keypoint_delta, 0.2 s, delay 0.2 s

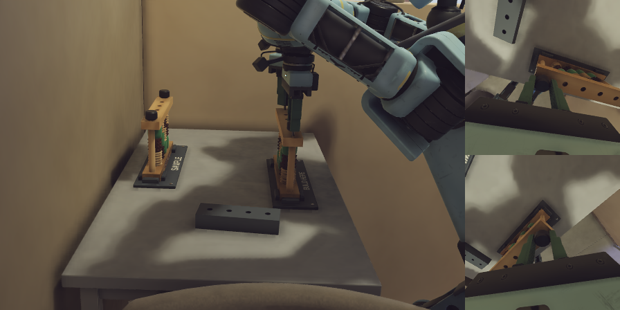R 147 316 1443, 0 100 0, 55 0 83, 29. L 143 317 1199, 0 100 0, -6 0 100, 29. Base. Camera 504, 1 31 95, 100 -3 0

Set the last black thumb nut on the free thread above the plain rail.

R500510500508499510494499490 L500509500501499488499499513 B500500500
